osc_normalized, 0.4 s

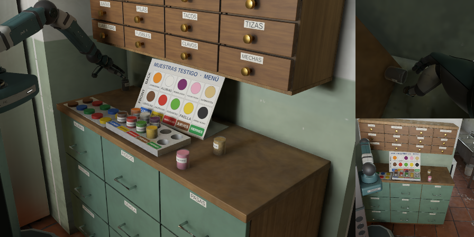R 232 757 938, 63 44 -64, -56 83 1, 53, tips 15 13 124, 21 81 125, 4 81 125. Base. Camera 1117 -1047 1500, -28 88 -38, 95 30 0

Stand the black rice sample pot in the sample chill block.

[0.022, 0.035, -0.009, 0.001, -0.033, 0.012, -0.11, 0.000, 0.000, 0.000, 0.000, 0.000, 0.000, 0.000, 0.000, 0.000, 0.000, 0.000, 0.000]
